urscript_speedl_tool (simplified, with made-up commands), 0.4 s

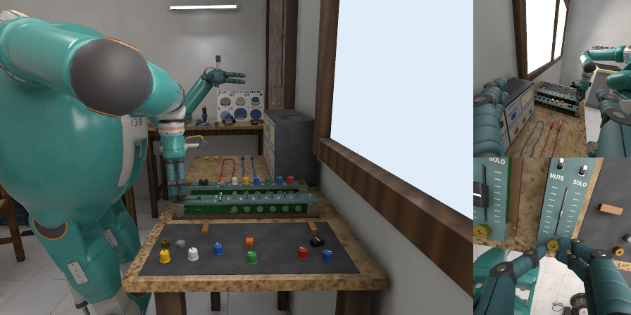R -152 257 660, 2 100 -3, 26 -3 -96, 13, tips 0 -17 145, 12 16 147, -12 12 147. L -48 -25 1103, 28 7 -96, -96 -4 -28, 126, tips 0 75 145, 12 -74 147, -12 -74 147. Base. Camera 314, 0 25 97, 100 2 0

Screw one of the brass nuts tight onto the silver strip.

right: speedl(in_tool([0.002, -0.005, -0.001, 0.00, -0.05, 1.37]), a=5)
right: rq_move(232)
right: set_thumb([0.000, -0.011, 0.000])
right: set_index([0.000, 0.002, 0.001])
right: set_middle([0.000, -0.013, 0.000])
left: speedl(in_tool([0.000, 0.000, 0.000, 0.00, 0.00, 0.00]), a=5)
left: rq_move(0)
left: set_thumb([0.000, 0.000, 0.000])
left: set_index([0.000, 0.000, 0.000])
left: set_middle([0.000, 0.000, 0.000])
set_base([0.000, 0.000, 0.000])
